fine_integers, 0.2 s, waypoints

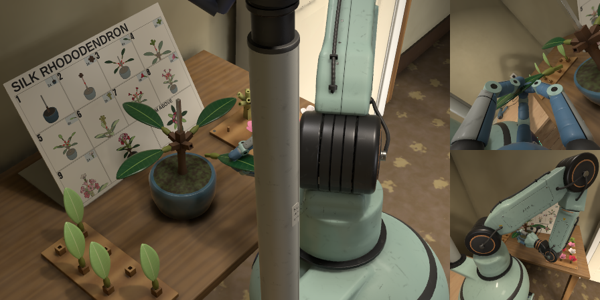R 205 -20 201, 37 93 3, 22 -5 -97, 0, tips 0 -9 146, -1 6 141, -9 1 146. Base. Camera -371 667 1016, 49 -56 -66, -75 -66 0
20504,-1976,20056,-15513,1141,-4772,28,0,-888,14604,-146,603,14051,-923,144,14553,0,0,0

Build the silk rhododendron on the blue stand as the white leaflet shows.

21625,-2050,19702,-15259,173,-5724,2139,200,1704,12720,-1683,-961,12461,1468,-1377,12651,-3,-14,-1
